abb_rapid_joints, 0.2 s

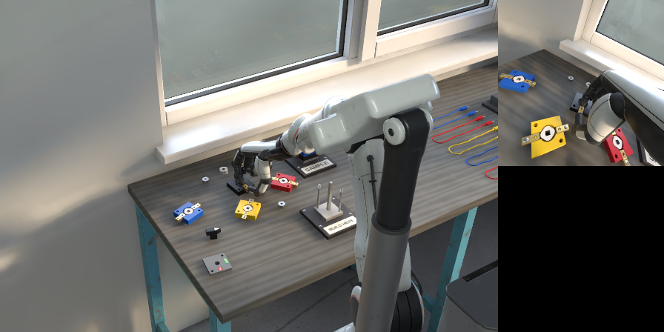R joints 18 30 100 54 35 -79, 722 -69 13, 4 26 -96, 99 10 7, 10, tips 24 44 155, 25 86 157, 9 64 89, -15 61 80, -31 60 72. Torso joints 348. Base. Camera -514 642 1128, 70 -41 -59, -50 -86 0
MoveAbsJ [18.1,29.8,100.3,54.1,35.4,-79.5], vmax, fine, tool0;
g_MoveTo 10.1;
Set_thumb [24.4,43.5,154.7];
Set_index [25.4,85.8,157.3];
Set_middle [9.2,64.1,89.3];
Set_ring [-14.7,61.0,79.7];
Set_little [-31.2,59.9,72.5];
Set_torso [348.1];
Set_base [0.0,0.0,0.0];

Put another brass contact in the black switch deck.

MoveAbsJ [18.1,29.8,100.4,54.4,35.3,-79.7], vmax, fine, tool0;
g_MoveTo 0.0;
Set_thumb [25.3,53.4,150.6];
Set_index [27.0,76.0,152.4];
Set_middle [9.2,63.5,89.7];
Set_ring [-15.0,61.5,79.3];
Set_little [-30.7,59.8,72.6];
Set_base [0.0,0.1,0.0];
